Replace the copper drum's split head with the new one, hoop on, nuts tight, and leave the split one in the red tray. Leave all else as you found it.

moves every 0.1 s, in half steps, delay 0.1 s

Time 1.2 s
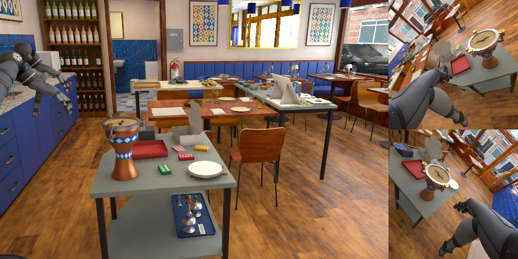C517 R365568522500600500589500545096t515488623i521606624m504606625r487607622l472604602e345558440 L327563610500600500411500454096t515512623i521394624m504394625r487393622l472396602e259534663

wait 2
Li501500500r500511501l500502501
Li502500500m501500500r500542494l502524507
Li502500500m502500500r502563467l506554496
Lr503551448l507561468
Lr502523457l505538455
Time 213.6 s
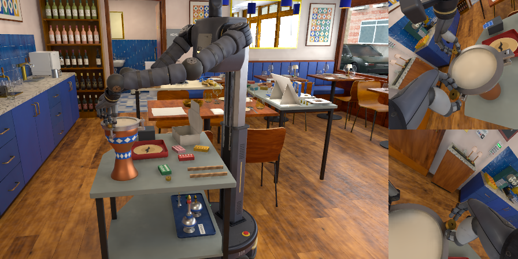C517 R392591606500600500400500504030t515524624i524569625m506569625r491540562l479539556e437554683 L408591564500600500567500425031t516476624i523430625m506430625r490460565l478461559e497530561

L503464500500494500500
R500498500500498500500 L509468498500488500500
R501498501500476500500 L527478491500478500500e553504454
R503500500500450500500 L547486489500470500500
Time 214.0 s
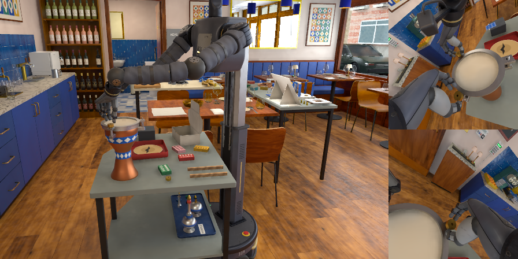C517 R392591605500600500400500502030t515524624i524569625m506569625r491540562l479539556e437555684 L409584563500600500571500430037t515479624i523427625m506427625r490460566l478461559e504530554

R503502500500422500500 L567498488500466500500
R501500501499400499500 L576508488500464500500
R501500504499390499500t500499500r500500502l500500502 L577524492500462500500
R500500503500388500500m500501500e458460560 L574536498503464500500
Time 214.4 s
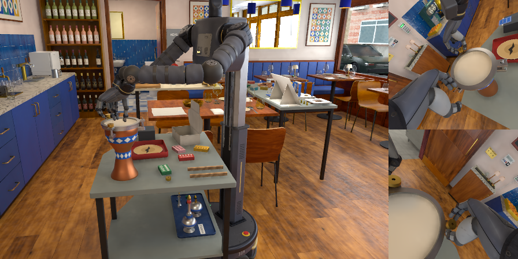C517 R393591605500600500418500443029t515525624i524569625m506569625r491540562l479539556e431552699 L424584560500600499587500450037t515479624i523427625m506427625r490460566l478461559e525533544

R500500500500396500500i500501500r500500502 L564544502503466500500
R499498499499406499500r500500502l500500502 L554548502500470500500
R500500497497410497500e472460493 L548554505500472500500
R497500500499410499500 L543558509501470499500
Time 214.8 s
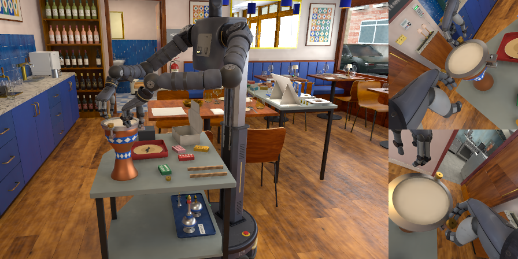C517 R393591606500600501478501402031t515524624i524570625m506570625r491540565l479539559e423543703 L437594560500600499596500473037t515479624i523427625m506427625r490460566l478461559e539537542

R497498500499410499500t500502500i500498500m500498500 L541562512501470499500
R501498499499420499500t500504500i500496500m500496500 L540570515500468500500
R501498499499434499500m500496501r500500501 L542580516500464500500
R501498499500458500500i500496500m500496500 L543586520500464500500
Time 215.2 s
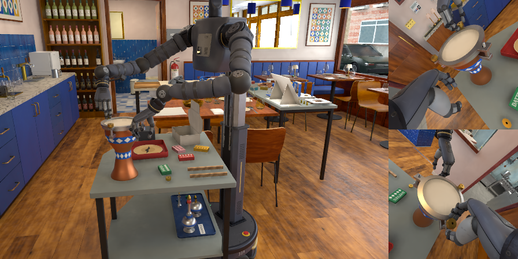C517 R393591606500600500532500405028t515526624i524568625m506568625r491540565l478539559e422539695 L445606563500600500600500493037t515479624i523427625m506427625r490460566l478461559e546543544

Ri499500500m500499500 L543588523500464500500
Rt501514496i499494498m500495497r499501498l500501499 L543588523499464501500
Rt503527491i498489496m499490495r500500497l501500497 L546588523499462501500
Rt503531488i498486496m499487494r500500497l501501497 L547588522500462500500e530552559
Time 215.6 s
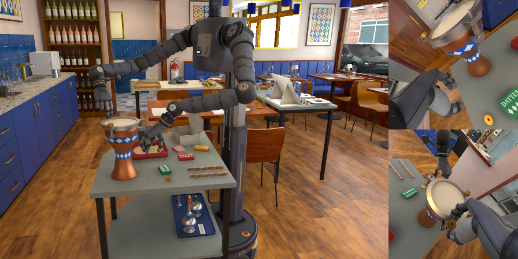C517 R393591605500600500549500413021t515528624i523564624m506565624r490540565l478539559e422537689 L455628568500600500597500523037t515479624i523427625m506427625r490460566l478461559e556558556

Rm499487494r500500497 L549586521500464500500
Rt503529488i498485495m500486494r500500497l501500498 L544580519497466500500
Rt502526490i498486496m500488496r500500497l500500498 L542572519497470500500
Rt502522492i499490497m500491497r500500497l500500498 L531554513500476500500
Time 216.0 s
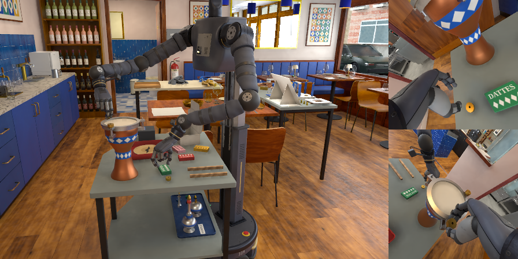C517 R393591606500600500549500413019t515530624i523563625m506563624r490540561l479540556e422537689 L465645572500600500588500548037t515479624i523427625m506427625r490460566l478461559e561568570

Rt501518494i499492498m500493498r500500497l500500498 L519538509500484500500
Rt501514496i499494498m500495498l500501498 L510522505500492500500
Rt500511497i499495499m500496499r500501498l500501498 L504510502500496500500
Rt500509498i499497499m500497499l500501498 L501502499
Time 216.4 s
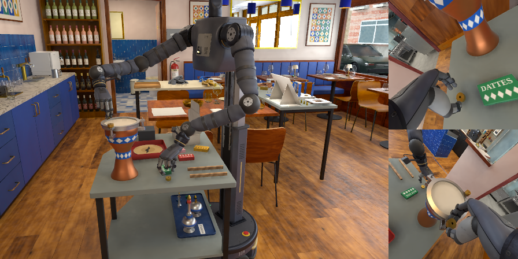C517 R393591606500600500549500413020t515529624i524564625m506564624r490540558l479540553e422537689 L469653574500600500582500557037t515479624i523427625m506427625r490460566l478461559e562571575

Rt500508498m500498499
R500500500t500507498r499501499l500501499
Rt500509498 L500500500
Rt500513497i499495499m500496499r499501499 L500502500t500499500i500501500m500501500
Rt501516495i499493498m500494498r500502499 L500510500t500495500m500502500
L501518501t500499500m500501500
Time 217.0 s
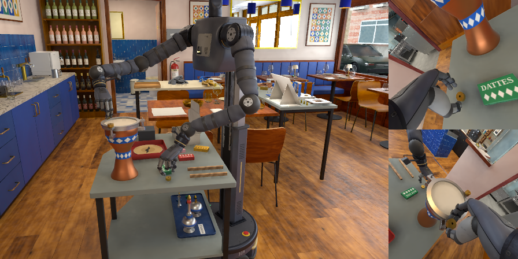C517 R393591606500600500549500413020t515529624i523564625m506564625r490542556l478542551e422537689 L469653574500600500582500557036t515479624i523428625m506427625r490460566l478461559e562571575

Ri499492498m500493498 L500526500t500494500i500502500m500503500
Rt500514496 L501530499t499499500
Rm500494498 L501526499t499497500i500504500m500504500
Rt500513497i499493498 L500522500t500498500m500504500e490504504
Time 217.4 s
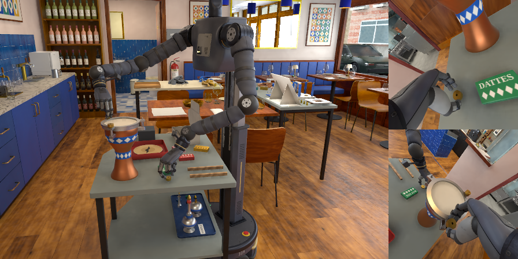C517 R393591605500600500549500413020t515529624i523564625m506564625r490543556l478542551e422537689 L469659574500600500582500557029t515474624i523430625m506430625r490460566l478461559e560572578

Rt500512497i499494498m500495498 L500512500i500504500m500504500
Rt500511498i499495499m500496499 L500504500t500497500i500504500m500503500
Rt500510498m500497499 Lt500496499i500501500m500502499
Ri500496499 Lt502477492i499509497m500511495r500499498l501500498
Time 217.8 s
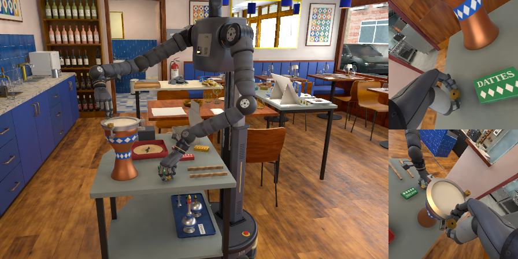C517 R393591605500600500549500413020t515528624i523564625m506564625r490543556l478542551e422537689 L469661574500600500582500557023t515472624i523434625m506434625r490460566l478461559e559572578

Rt499507498i500497499m500498499 L501488499t504463483i498517494m499518492r500500497
Rt499505499m501499500r500500501 L500472500i498517494m499519492l501500497
Rt499504499i499498499r500499502l501499502 L499450501500496500500t504467485r500500497
Rr500499503 L494430505500492500500t503471488i497516495m500518493r500500497l500500498
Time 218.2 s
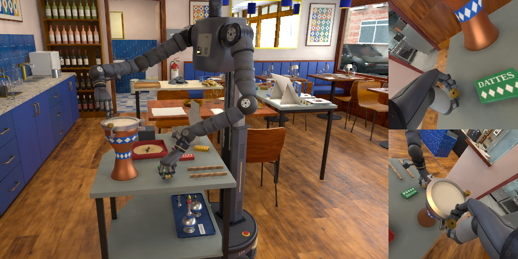C517 R393591605500600500549500413021t515528624i524564625m506564625r490543556l478542551e422537689 L469657574500600500582500557018t515468623i524435625m506435625r491460563l479461557e561571576

Rl501499502 L485412511500490500500t503475490i497513496m500514494l500500498e508490485
Rt499506498m500498499 L478402515500490500500t502479493i498510497m500512495r500500497l500499498e498492486
Rt500508498i500496499m500497499 L474396519500488500500t501484495i498507498m499509496l501499498e489496491
Rt500509498m500496499r500500499l500500499 L472396520500488500500t501488497i499505499m500507498r499499497l500499498e480502496
